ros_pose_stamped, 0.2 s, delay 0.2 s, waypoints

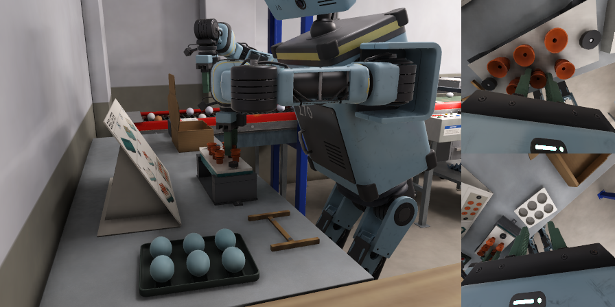R 343 -359 272, 0 0 -100, -54 -84 0, 39. L 347 -54 117, 0 -1 -100, -61 -79 1, 28. Base. Camera 642 988 404, -26 -93 -27, -96 28 -2
right_pose: {position: {x: 0.3430, y: -0.3591, z: 0.2715}, orientation: {x: -0.960, y: 0.282, z: -0.002, w: 0.000}}
right_gripper: {position: 0.0386}
left_pose: {position: {x: 0.3471, y: -0.0544, z: 0.1168}, orientation: {x: 0.946, y: -0.324, z: 0.004, w: 0.005}}
left_gripper: {position: 0.0282}
base: {forward: 0.0000, left: 0.0000, turn_left: 0.000}

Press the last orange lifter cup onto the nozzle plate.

right_pose: {position: {x: 0.3419, y: -0.3594, z: 0.2727}, orientation: {x: -0.959, y: 0.282, z: -0.005, w: -0.002}}
left_pose: {position: {x: 0.3471, y: -0.0544, z: 0.1208}, orientation: {x: 0.946, y: -0.324, z: -0.004, w: 0.001}}
left_gripper: {position: 0.0382}
base: {forward: 0.0002, left: 0.0007, turn_left: 0.000}
